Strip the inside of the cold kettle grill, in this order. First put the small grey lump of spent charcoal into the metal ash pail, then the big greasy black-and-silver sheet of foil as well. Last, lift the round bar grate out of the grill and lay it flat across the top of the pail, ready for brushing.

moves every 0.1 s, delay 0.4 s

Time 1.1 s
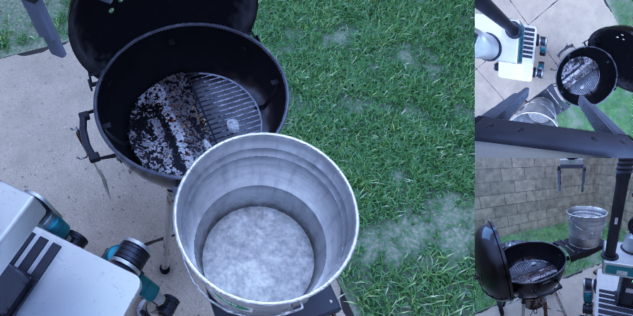C560 R439646399500600500542500591128e381589334

hold
R503507503500499499500
R508518508500496497500
R514533516500493494500
R520546522500490491493
R524555526500488490500
R526559528500487489487
R527560529500487489500
R527560530500487489500
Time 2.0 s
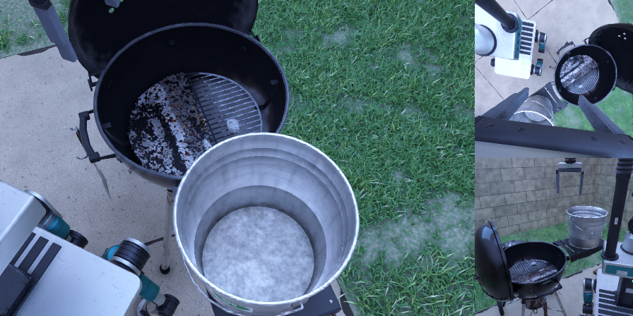C560 R442654403505600500536498593127e382589336

R526560530500488489500
R526560531500488489493
R526560531500488489500
R526560531500488490493
R526561530500488490500
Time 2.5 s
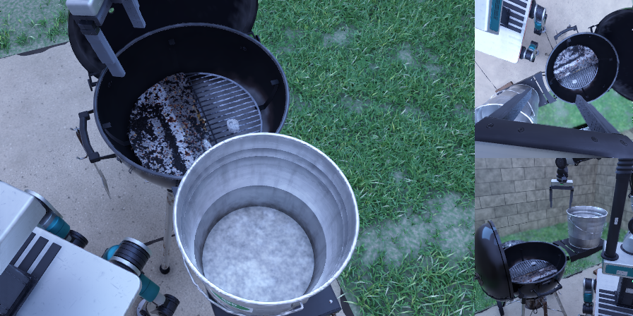C560 R454679414520598501518495598114e389592344

R526560530501489491500
R526560530501489491500
R527560531501490491500
R527560530501490491500
R526560531501490491494
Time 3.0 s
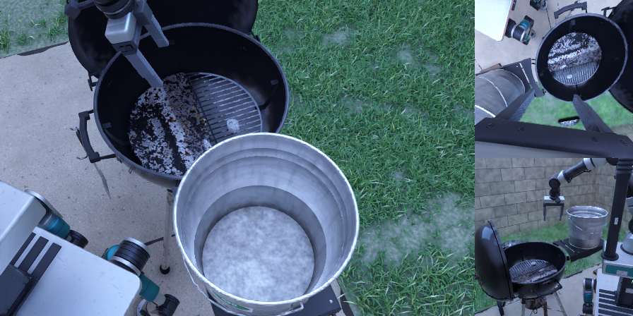C560 R464704427533594505501495600100e398599357

R526560530500490491500
R526560531500491491500
R525560531500491492500
R526560531501491492493
R526560530501492492500
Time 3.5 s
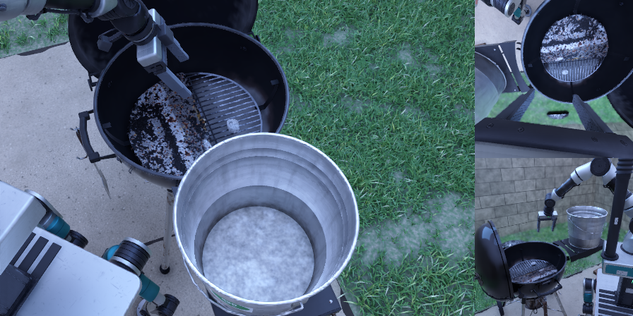C560 R475729439542590510486495599094e406613373

R526560530501492492500
R525559531501492493500
R525558530500492493493
R523552527500494494500
R519543522500495495500
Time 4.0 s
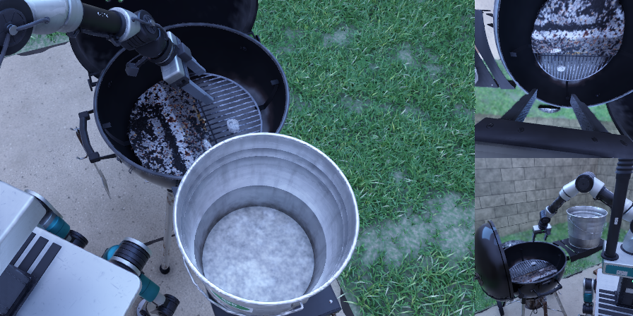C560 R485754452550585516474498596087e410634389

R513529515501496496500
hold
R503505504
hold
hold
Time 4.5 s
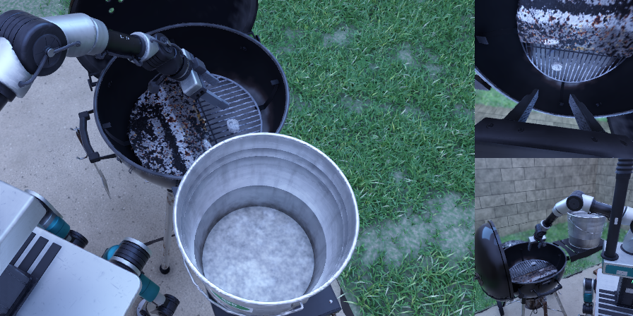C560 R494775462554582520465500594080e413657398

hold
R500501500
R500506500e501506500
R500514500e501514500
R500524500e501523500
R501529500e500529501
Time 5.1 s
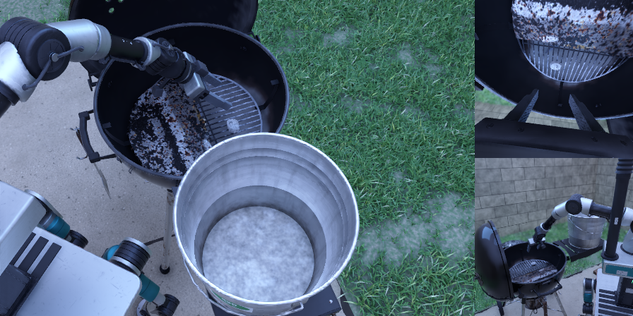C560 R495776463555581521464500593080e413659398

R501531500e500530501
R501526500e500526500
R500525500e500525500
R500522500e500523499
R499517500e500518499
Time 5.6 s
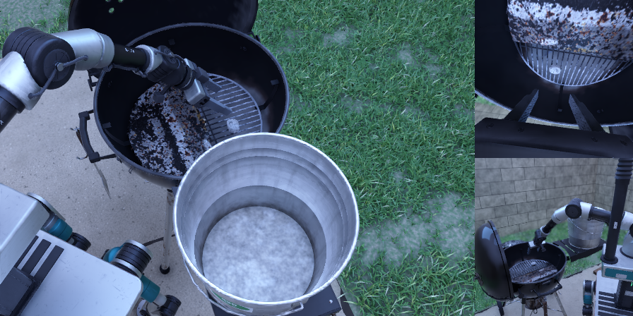C560 R495785463555581521464500593080e413668399

Re499509499
R500502500
hold
hold
R505512500
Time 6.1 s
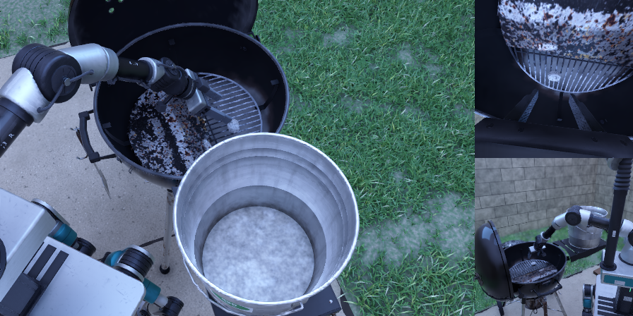C560 R495793463555581521464500593080e413677398

R509523502500500499500
R515538503501500498500
R518546504
R517547503501500498500
R514543503
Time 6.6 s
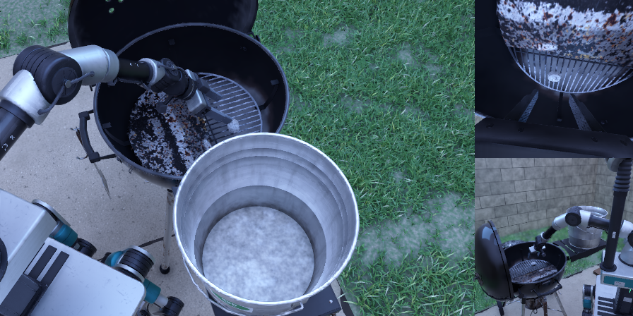C560 R496796463555581521464500593080e414680398

R509536503
R507530502
R505520501
hold
hold
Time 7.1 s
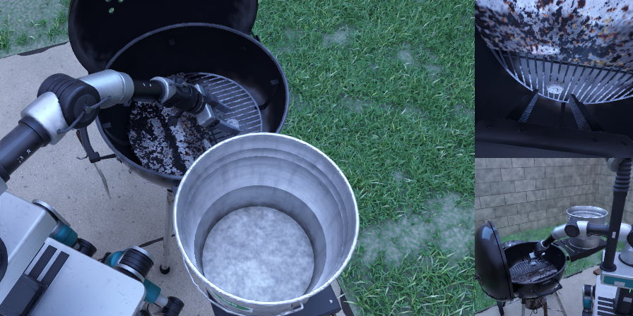C560 R502814464557579521464501593080e418701397

R500501500501500500460
R500501500501500500460
R500501500500500500460
R500500501500500500460
R500500500500500500490
